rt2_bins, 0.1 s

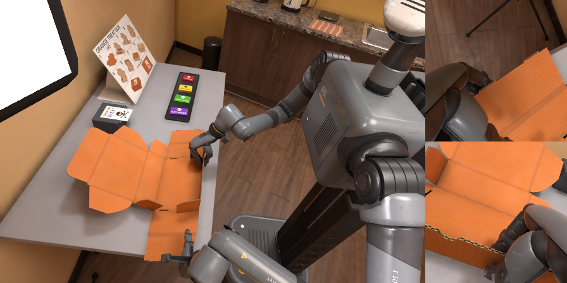R 448 -48 70, -12 29 -95, 99 -7 -15, 0, tips 15 29 122, 23 41 122, 6 45 123, -13 48 121. L 454 256 53, 21 -85 -49, 1 -50 87, 64, tips 16 -7 124, 27 -87 125, 6 -87 124, -16 -87 121. Base. Camera 446 526 804, -4 -69 -73, -99 -8 12

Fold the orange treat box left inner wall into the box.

0 127 127 128 128 128 128 255 128 128 128 128 128 128 128 128 128 128 128 128 128 128 128 128 128 128 86 128 128 128 128 128 128 128 128 128 128 128 128 128 128 128
